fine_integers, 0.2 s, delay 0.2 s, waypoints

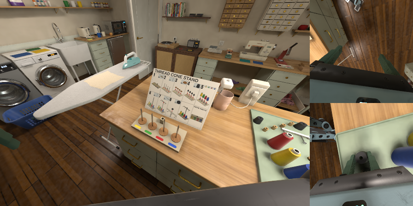R 128 -548 40, 27 41 -87, 81 -58 -2, 35. L 280 396 311, 0 -1 -100, -43 90 0, 110. Base. Camera 146 -8 566, 74 -7 -67, -10 -100 0
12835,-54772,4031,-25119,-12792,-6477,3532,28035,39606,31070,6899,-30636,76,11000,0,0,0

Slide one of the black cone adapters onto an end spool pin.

15060,-53624,5704,-25290,-12664,-6382,0,28054,39571,31117,6877,-30605,146,11000,-5,0,0
